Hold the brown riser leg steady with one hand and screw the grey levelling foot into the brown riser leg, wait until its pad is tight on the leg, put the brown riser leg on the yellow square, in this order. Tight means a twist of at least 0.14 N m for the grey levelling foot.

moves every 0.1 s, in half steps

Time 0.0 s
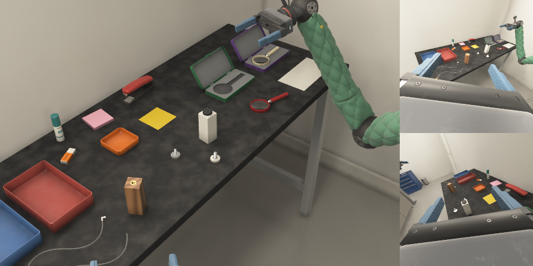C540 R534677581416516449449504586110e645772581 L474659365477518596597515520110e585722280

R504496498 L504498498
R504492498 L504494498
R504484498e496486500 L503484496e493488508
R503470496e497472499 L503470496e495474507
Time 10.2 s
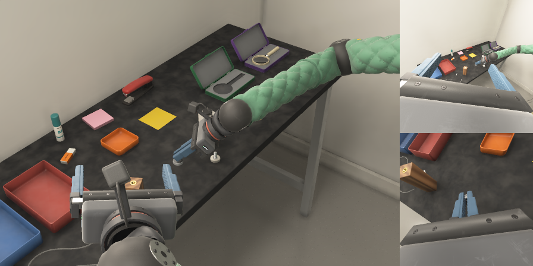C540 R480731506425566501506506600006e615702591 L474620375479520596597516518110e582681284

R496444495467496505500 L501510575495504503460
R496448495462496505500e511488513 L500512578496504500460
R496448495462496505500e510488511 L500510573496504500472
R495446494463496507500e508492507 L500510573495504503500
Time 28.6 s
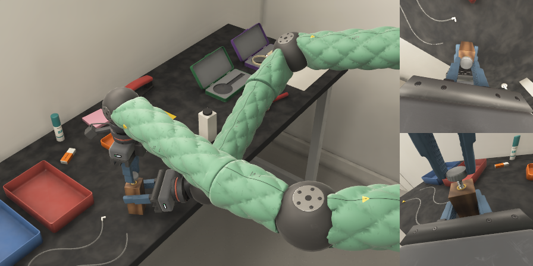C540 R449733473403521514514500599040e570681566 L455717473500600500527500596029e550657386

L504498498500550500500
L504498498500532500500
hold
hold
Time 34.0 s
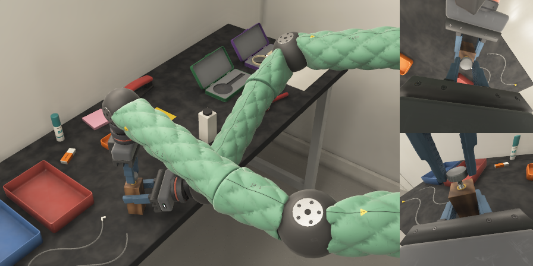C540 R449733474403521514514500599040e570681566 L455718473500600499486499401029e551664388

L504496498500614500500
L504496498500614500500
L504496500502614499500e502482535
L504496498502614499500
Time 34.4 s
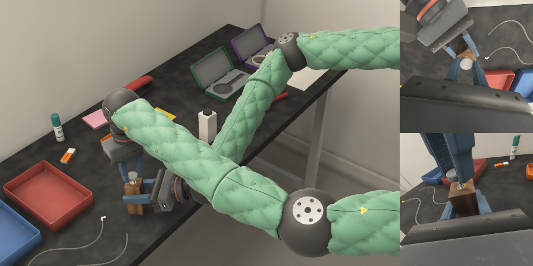C540 R449733474403521514514500599040e570681566 L455718473500600500418500442029e551663387

L504496500500614500500
L504496500500612500500
L504496500500616500500e504486536
L504496500502614499500
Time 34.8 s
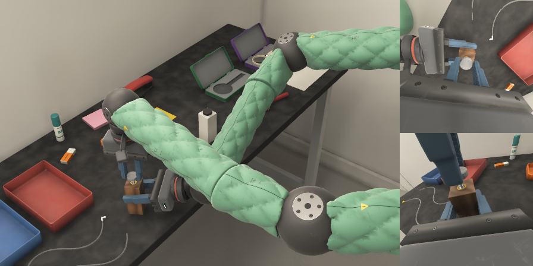C540 R449733474403521514514500599040e570681566 L455718473499600500405500531029e550661387

L504496500502616499500
L506496499500614500500
L506496499500614500500e504490536
L506496499500612500500
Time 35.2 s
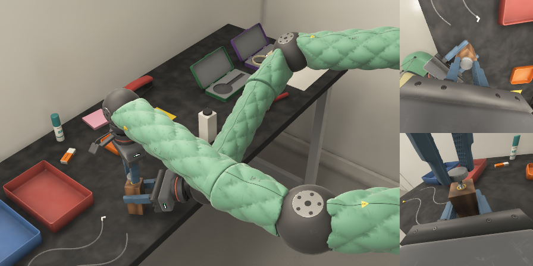C540 R449733473403521514514500599040e570681566 L455718473500600500459500591029e550659386

L504496500500614500500
L504496500500612500500
L504496500500616500500e506492539
L505496497500590500515
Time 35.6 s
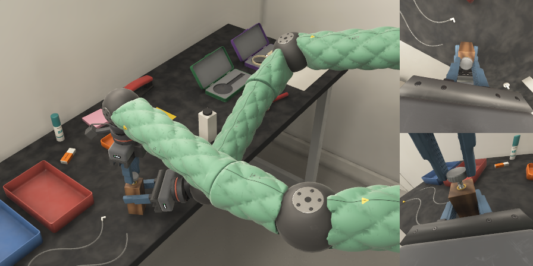C540 R449733473403521514514500599040e570681566 L455718473500600500531500595029e550658386

L505496497500548500508
hold
L504496498
L504496498500500500500
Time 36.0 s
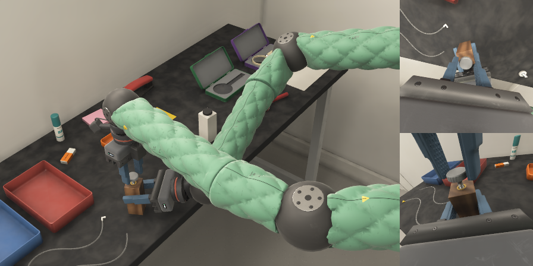C540 R449733473403521514514500599040e570681566 L455718473500600500559500581037e550657386

hold
hold
hold
hold
L503496496502454499500
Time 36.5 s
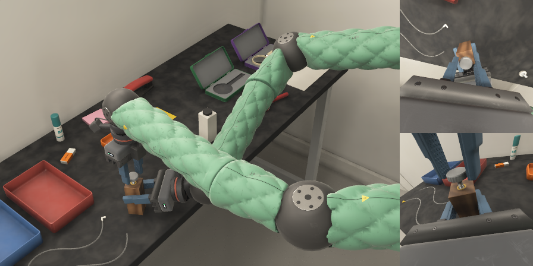C540 R449733473403521514514500599040e570681566 L455718473500600500559500581037e550657386

L504496498502408499500
L505498497500388500500e509504536
L505498497498386501500
L503494496500386500500
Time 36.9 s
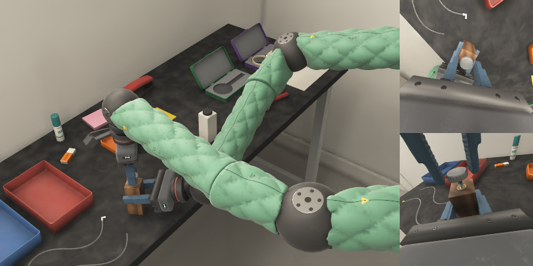C540 R449733473403521514514500599040e570681566 L455718473500600500490500600037e550658386

L504496500501384502500
L504496498500384500500e509504540
L504496498500384500500
L504494498500386500500
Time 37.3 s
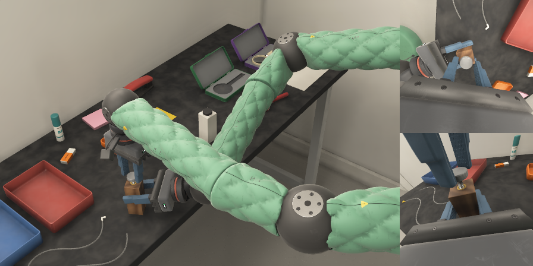C540 R449733473403521514514500599040e570681566 L455718473500600500419500559037e550660387

L505498497500388500500e508504539
L505496496500384500500
L503494496500386500500
L504496498500386500500
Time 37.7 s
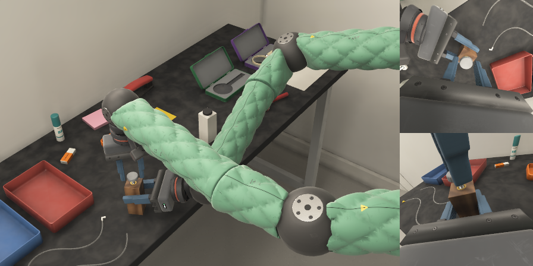C540 R449733473403521514514500599040e570681566 L455718473500600500405500470037e551662387

L504498500500388500500e509502542
L505498497500386500500
L505496496500386500500
L505496497500388500500e510502538
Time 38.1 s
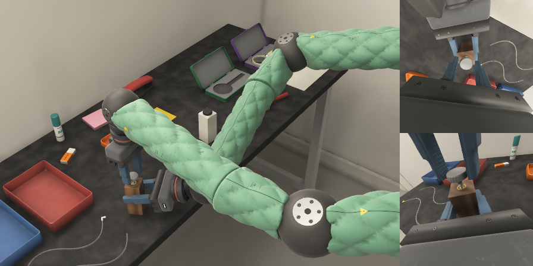C540 R449733473403521514514500599040e570681566 L455718473500600500458500409037e551664388

L504496498501388502500
L504496498501386502500
L504498500502384499500e507498541
L504496500500386500500
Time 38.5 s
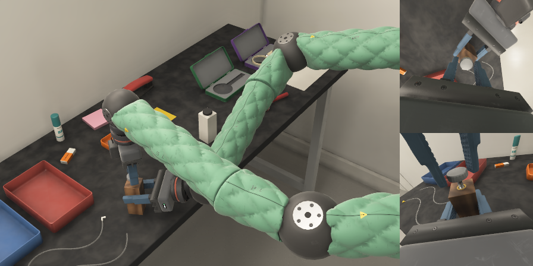C540 R449733473403521514514500599040e570681566 L455718473500600500539500408037e552666388

L504494498500386500500
L505496497500386500500
L505496497500386500500
L504496498501386502500e507498537
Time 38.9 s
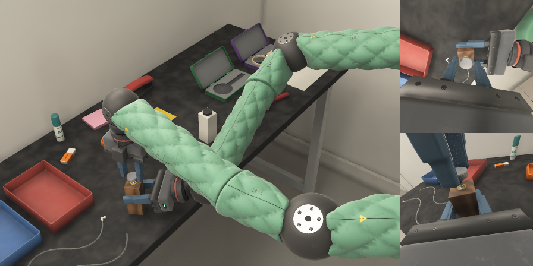C540 R449733473403521514514500599040e570681566 L455718473500600500595500468037e553669390

L504498498501386502500
L503494496500388500500
L506496499500394500463
L505496497500436500500
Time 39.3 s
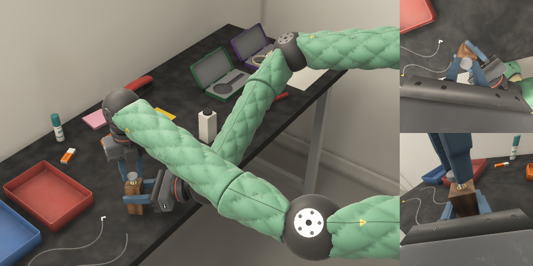C540 R449733473403521514514500599040e570681566 L455718473500600500591500542029e554671391

L504498498500484500500
L504498498500544500500e502476526
L504498498501590502500
L504498498500612500500
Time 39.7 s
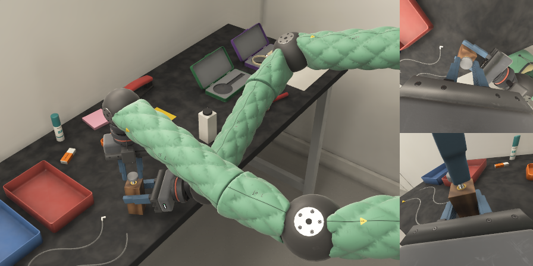C540 R449733473403521514514500599040e570681566 L455718473500600500599500515029e553670390

L504498498500614500500
L504498498500616500500e501474524
L504498498500616500500
L504498498500614500500
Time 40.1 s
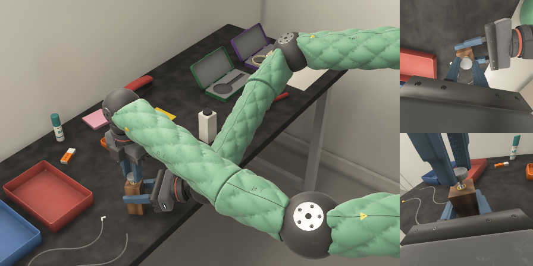C540 R449733473403521514514500599040e570681566 L455718473500600500578500437029e552667389

L504498498500614500500
L504498498500614500500
L504498498500614500500e502480528
L504498498500616500500
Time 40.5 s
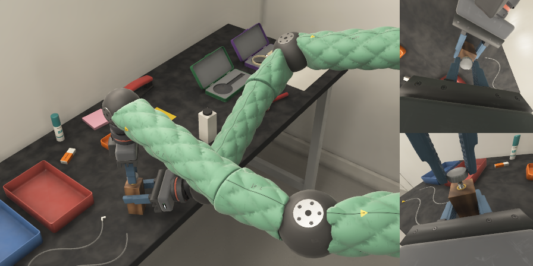C540 R449733473403522514514500599040e570681566 L455718473500600500496500400029e552666389

L504498498502614499500
L504498498500614500500e502482532
L504498498501612502500
L504498498500616500500
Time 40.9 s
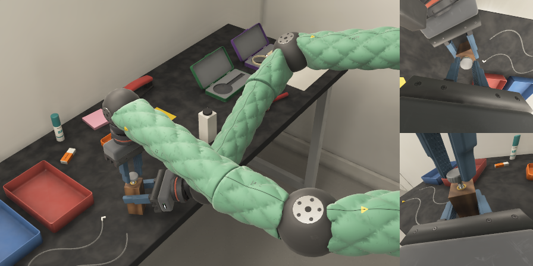C540 R449733474403521514514500599040e570681566 L455718473500600500430500428029e551663387

L504498498500614500500
L504498500500612500500e505486533
L504498500502614499500
L504498500500614500500
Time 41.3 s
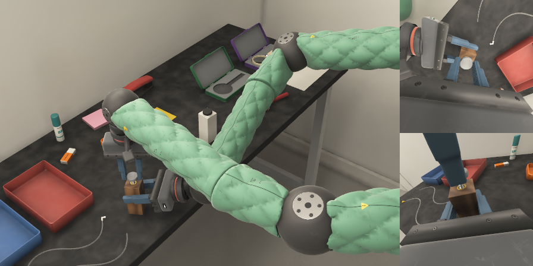C540 R449733474403522514514500599040e570681566 L455718473500600500401500513029e550661387

L504498500500612500500
L504498498500612500500e504488536
L505498497500614500500
L505498497500612500500
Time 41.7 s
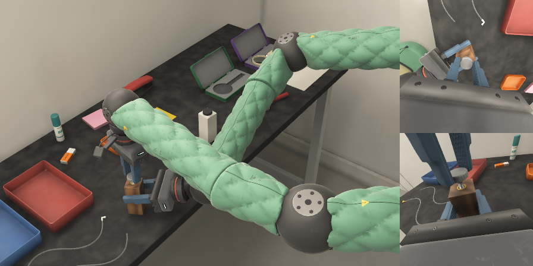C540 R449733473403521514514500599040e570681566 L455718473499600500443500582029e550660386

L504498500500614500500
L504498500500612500500e504492540
L504498500500612500500
L505498497500614500500
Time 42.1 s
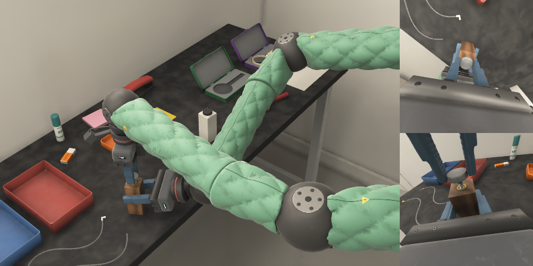C540 R449733473403521514514500599040e570681566 L455718473500600500522500598029e550658386

L505498497500610500515
L505498497500568500508
L504498498500530500500
L504496498
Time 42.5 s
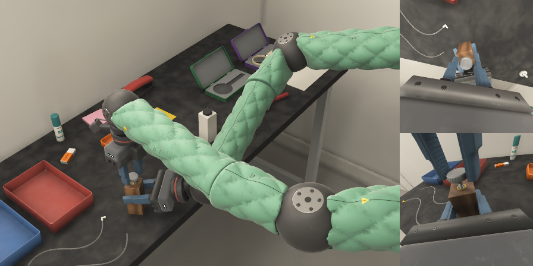C540 R449733473403521514514500599040e570681566 L455719473500600500560500580037e550658386

hold
hold
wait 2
L504496498500454500500e508496539
L504496498500408500500
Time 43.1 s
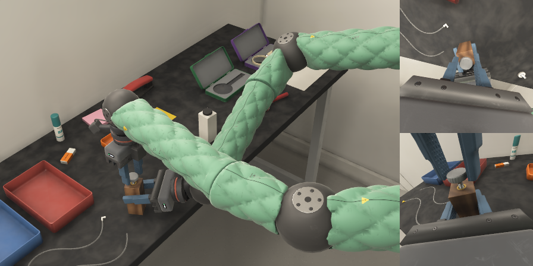C540 R449733473403521514514500599040e570681566 L455719473500600500557500582037e550658386

L504494498500388500500
L505496497500386500500e510506538
L505498497500384500500
L504496498500384500500
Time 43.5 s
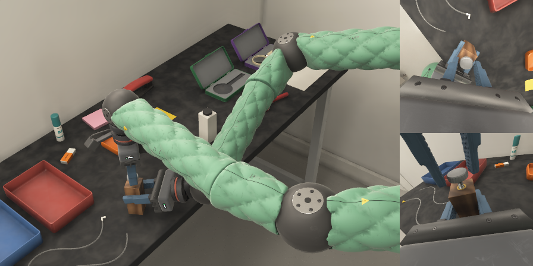C540 R449733473403521514514500599040e570681566 L455719473500600500480500598037e550659386

L504496500500388500500
L504496498501386502500e505502538
L505496496501384502500
L504494494500384500500
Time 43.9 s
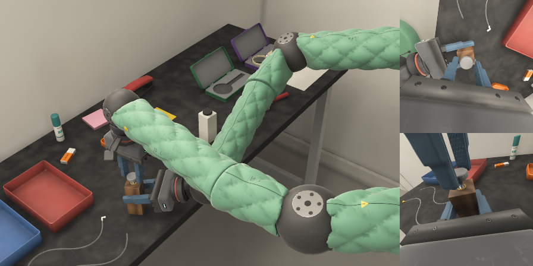C540 R449733473403521514514500599040e570681566 L455719473499600500410500543037e550660386

L505496497502384499500
L504496500500386500500e509502542
L504498498500386500500
L504496498500388500500
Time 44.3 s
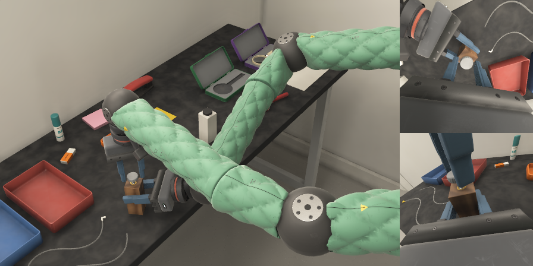C540 R449733473403521514514500599040e570681566 L455718473500600500408500462037e551662387

L505498497500384500500
L504496498500386500500e509500540
L504496498500386500500
L503494496501386502500
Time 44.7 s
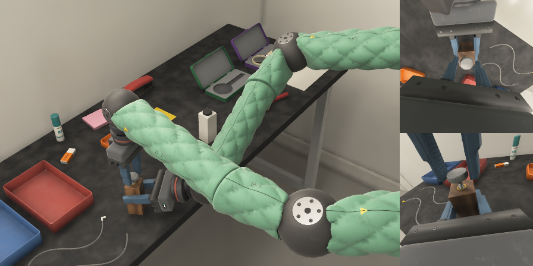C540 R449733473403521514514500599040e570681566 L455719473500600500467500405037e551664388

L505496497501388502500e505502538
L505498497502386499500
L504496500502384499500
L504498500500388500500
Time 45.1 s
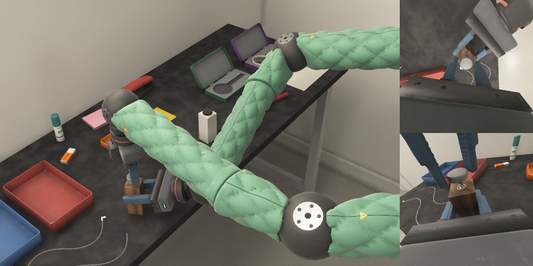C540 R449733473403521514514500599040e570681566 L455719473500600500547500412037e552667389

L504496498500386500500e506496539
L505496497500386500500
L503494496501384502500
L504496500500386500500
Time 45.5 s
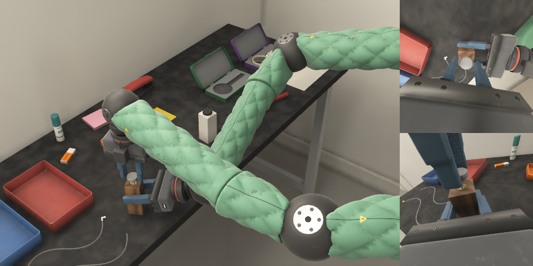C540 R449733473403521514514500599040e570681566 L455718473500600500597500477037e553669390

L504498498500388500500e509496540
L506496499500394500463
L505494496500436500500
L505496497500486500500
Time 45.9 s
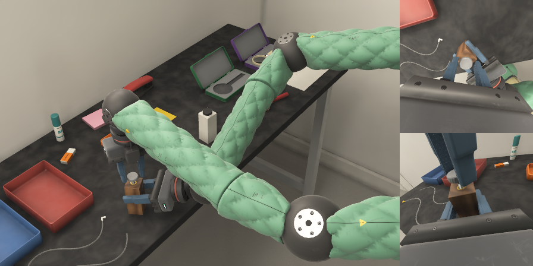C540 R449733473403521514514500599040e570681566 L455719473500600500591500541037e553671391

L503496496501544502500
L504496498501588502500
L504498498500610500500e498470528
L504498498500616500500
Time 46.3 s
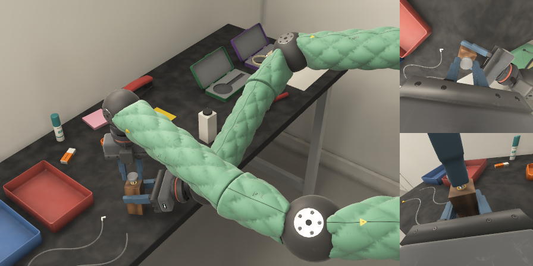C540 R449733473403521514514500599040e570682566 L455719473500600500600500494029e553670390

L504498498500614500500
L504496498500614500500
L504496498501612502500
L504496498501616502500e498478528
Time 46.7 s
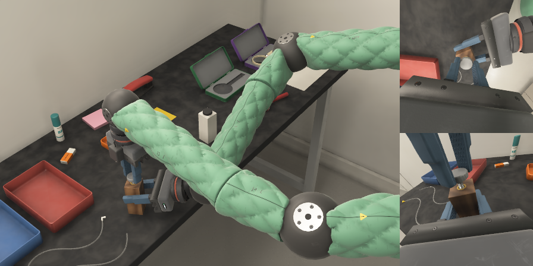C540 R449733473403521514514500599040e570681566 L455719473500600500563500422029e552668389

L504496498501614502500
L504498498500616500500
L504498498500616500500
L504498498502612499500e502482532
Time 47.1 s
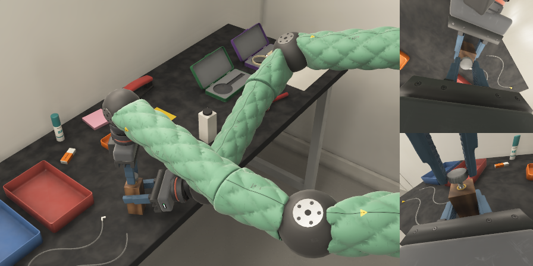C540 R449733474403521514514500599040e570681566 L455719473500600499484499401029e551665388

L504496498502612499500
L504496498502614499500
L504496500500614500500
L504496500500614500500e504482531
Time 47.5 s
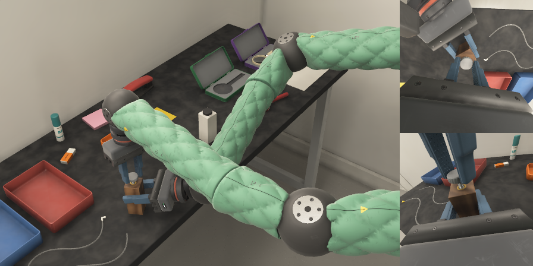C540 R449733474403522514514500599040e570681566 L455719473500600499417499445029e551663388

L504496500502612499500
L504498498502614499500
L504496498502616499500
L505496497500614500500
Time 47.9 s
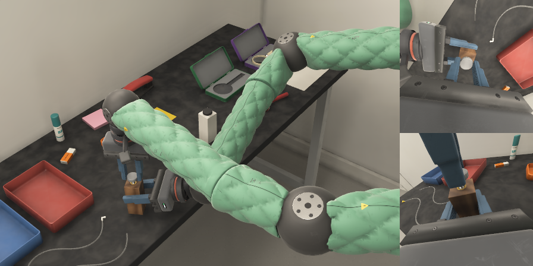C540 R449733474403522514514500599040e570681566 L455719473500600500401500513029e550661387

L506496499500614500500e502488537
L504496500500614500500
L504498500500616500500
L504498500500612500500
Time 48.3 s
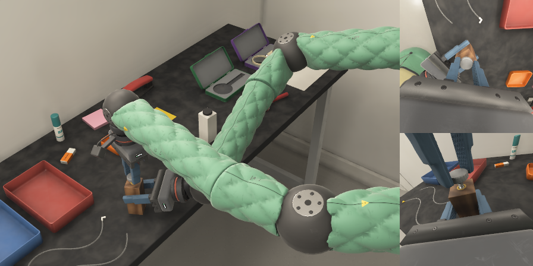C540 R449733473403521514514500599040e570681566 L455719473499600500452500588029e550660386

L504498498500614500500e505492538
L504498498500616500500
L504498498500612500500
L505498497500606500515
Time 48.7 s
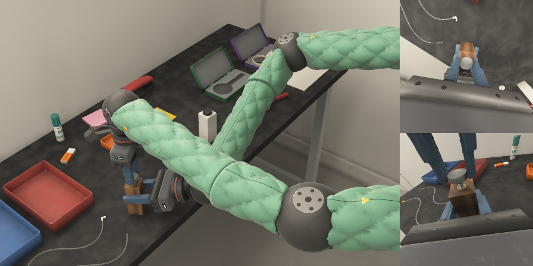C540 R449733473403522514514500599040e570681566 L455719473500600500522500598029e550658386

L505498497500570500508e503494538
L504498498500530500500
L504496498500508500500
hold
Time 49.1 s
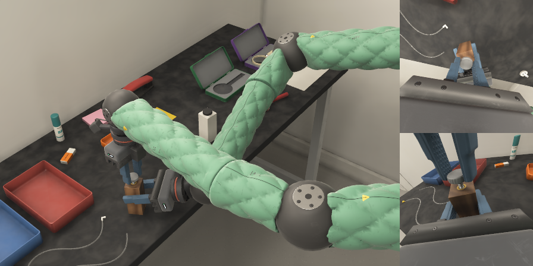C540 R449733473403521514514500599040e570681566 L455719473500600500560500580034e550657386

hold
hold
hold
hold
L505496497500454500500
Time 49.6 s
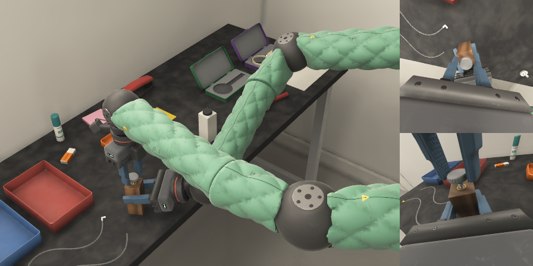C540 R449733473403521514514500599040e570681566 L455719473500600500560500580037e550657386

L504496498500408500500
L504498498500386500500
L505496497500386500500e508504539
L505498497501386502500
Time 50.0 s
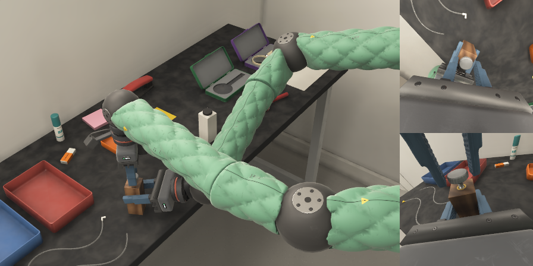C540 R449733473403521514514500599040e570681566 L455719473500600500491500600037e550659387

L504496498501384502500
L504498498502388499500
L504496498502386499500e507502541
L505496497500388500500
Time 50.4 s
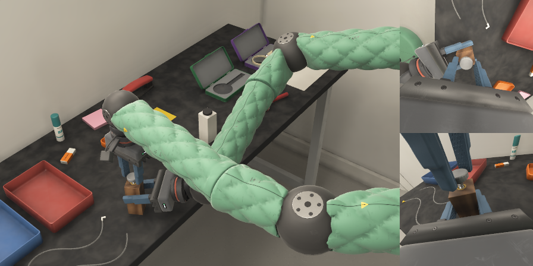C540 R449733473403521514514500599040e570681566 L455719473500600500414500551037e550661387

L504494498500386500500
L504496500500388500500
L505496497500384500500e506502539
L505496497500384500500
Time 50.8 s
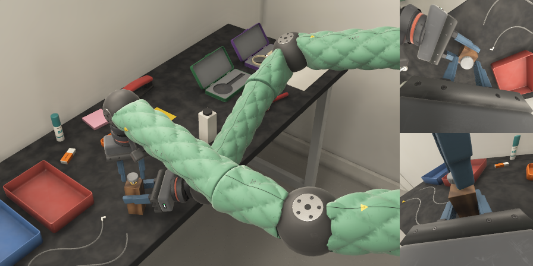C540 R449733473403521514514500599040e570681566 L455719473500600500404500471037e551662387

L503496496500388500500
L504498498500386500500
L505498497500386500500e508502539
L505496497500384500500
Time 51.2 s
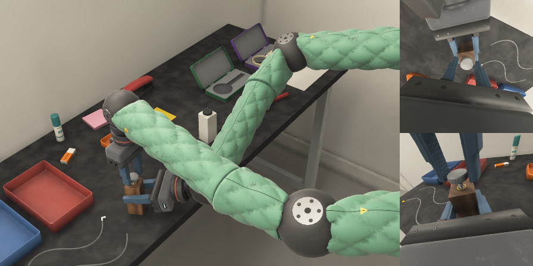C540 R449733473403521514514500599040e570681566 L455719473500600500457500410037e551664388

L503494496501384502500
L504496498501388502500
L504496498502388499500e507498541
L504496500502388499500
